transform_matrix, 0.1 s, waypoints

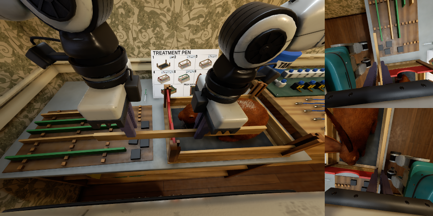R 298 -122 1035, 0 1 -100, -100 0 0, 9. L 297 72 1078, 0 0 -100, 100 0 0, 15. Base. Head -3 50. Camera 147 -4 1341, 64 -3 -77, -5 -100 0
right matrix: -0.001 -1.000 -0.002 0.298 -1.000 0.001 0.007 -0.122 -0.007 0.002 -1.000 1.035; gripper: 0.009
left matrix: 0.001 1.000 0.000 0.297 1.000 -0.001 0.004 0.072 0.004 0.000 -1.000 1.078; gripper: 0.015
base: 0.000 0.000 0.000
head: -0.053 0.871

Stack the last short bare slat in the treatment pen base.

right matrix: -0.002 -1.000 0.003 0.296 -1.000 0.002 0.006 -0.155 -0.006 -0.003 -1.000 1.035; gripper: 0.000
left matrix: 0.001 1.000 -0.003 0.298 1.000 -0.001 0.001 0.099 0.001 -0.003 -1.000 1.087
head: -0.051 0.869
